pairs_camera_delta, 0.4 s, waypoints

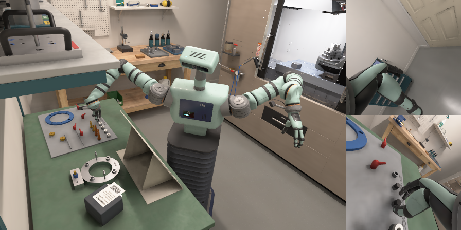R -511 22 1600, -5 86 50, 1 -50 86, 27, tips 13 21 104, 20 61 106, 5 59 105. L 510 102 1025, -5 86 50, -18 -50 85, 81, tips 13 10 103, 18 -89 104, 3 -90 105. Base. Camera 882, 5 -86 -50

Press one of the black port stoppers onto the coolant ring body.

R: position x=+0 y=+4 z=+2 rotation rx=-0.1 ry=+0.0 rz=+0.0 grip=-1 thumb thumb_x=+0 thumb_y=+0 thumb_z=+0 index index_x=+0 index_y=-4 index_z=+0 middle middle_x=+0 middle_y=-2 middle_z=+0 | L: position x=+0 y=+0 z=+0 rotation rx=+0.0 ry=+0.0 rz=+0.0 | base forward=+0 left=+0 turn_left=+0.0
